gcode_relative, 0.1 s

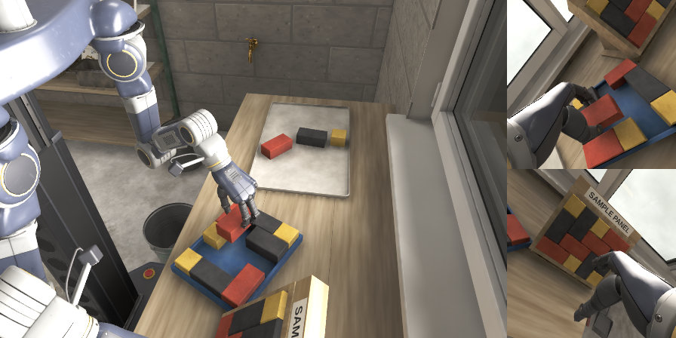R 340 -357 175, 0 0 -100, 100 0 0, 96, tips 15 -12 123, 21 106 124, 4 106 125, -13 107 122, -28 104 102. L 379 39 109, -1 0 -100, -89 45 1, 43, tips 15 -18 125, 24 -75 125, 6 -75 125, -10 -42 56, -22 -41 51. Base. Camera 572 -522 775, -19 73 -66, 98 21 -4

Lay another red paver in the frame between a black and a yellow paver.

T2 G91 G1 X-0.9 Y-2.4 Z-2.7 A0.0 B0.1 C0.3 S28.1
